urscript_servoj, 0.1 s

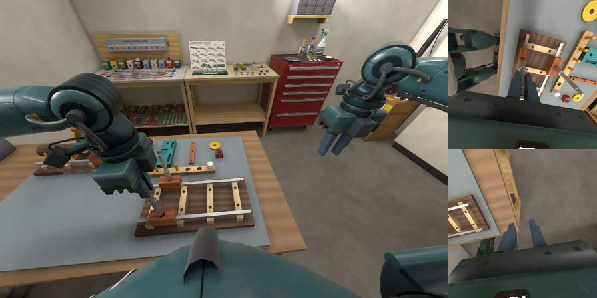R joints 109 72 -93 117 -78 100 -134, 378 -322 237, 0 0 -100, -2 -100 0, 30. L joints 102 48 -87 131 -76 93 -6, 317 149 215, -1 0 -100, 100 -1 -1, 9. Torso joints 438. Base. Camera 112 -8 512, 73 -7 -67, -10 -100 0
servoj([1.8972, 1.2635, -1.6303, 2.0373, -1.3621, 1.7505, -2.3340]) # right
rq_move(187) # right
servoj([1.7794, 0.8326, -1.5206, 2.2914, -1.3235, 1.6295, -0.1078]) # left
rq_move(234) # left
set_torso([0.438])
set_base([0.000, 0.000, 0.0000])

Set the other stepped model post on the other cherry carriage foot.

servoj([1.7733, 0.8396, -1.5237, 2.3018, -1.3398, 1.6237, -0.1147]) # left
rq_move(255) # left
set_base([0.000, 0.000, -0.0003])
